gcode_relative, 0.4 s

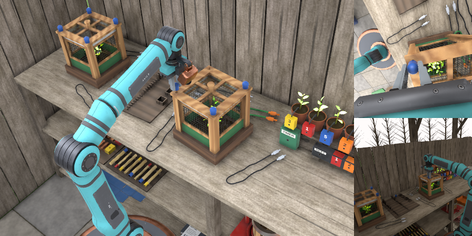R 507 30 1154, 0 0 -100, 100 -8 0, 24. Base. Camera -481 -971 2298, 51 52 -69, 66 -75 -9

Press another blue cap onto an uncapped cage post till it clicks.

G91 G1 X0.2 Y0.3 Z-10.0 A0.0 B0.0 C0.0 S9.3
